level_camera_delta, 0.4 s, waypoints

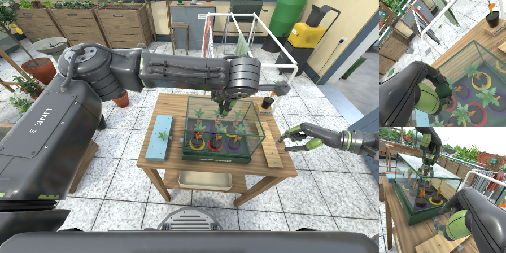R 343 428 256, -57 82 2, -53 -39 75, 10, tips 15 29 124, 15 65 125, 6 43 74, -10 40 66, -21 39 59. L 120 350 350, -5 100 1, -10 1 -99, 17, tips 16 -29 124, 23 -62 125, 6 -61 124, -10 -43 56, -22 -42 51. Base. Head 0 52. Camera 548, 0 78 62, 100 0 0

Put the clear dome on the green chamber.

R500500500500500500499t500499500i500500500m500500500r500500500l500500500 L492509491505500496485t501486496i499509497m501505498r500500500l500500500 B500500500 E500500
